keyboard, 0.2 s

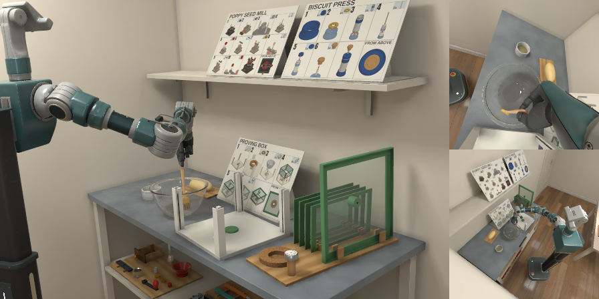R -198 477 1807, 5 93 -36, -25 37 90, 0, tips 16 37 124, 17 53 125, 7 45 63, -10 43 56, -22 41 51. Base. Camera 710, -1 23 97, 100 5 0

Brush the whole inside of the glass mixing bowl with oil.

> a4 r22 w17 k8 l2
